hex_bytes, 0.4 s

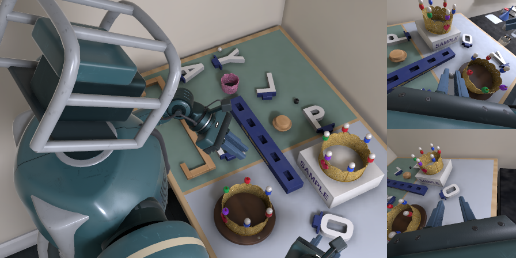R 283 1003 431, 48 60 64, 80 0 -60, 36. L 114 1030 702, 74 62 -26, -34 1 -94, 13. Base. Camera 1145, -1 80 60, 100 1 0

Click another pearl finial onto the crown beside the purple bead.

800800800800800800AC1997C3076256780AA15FF5800800800
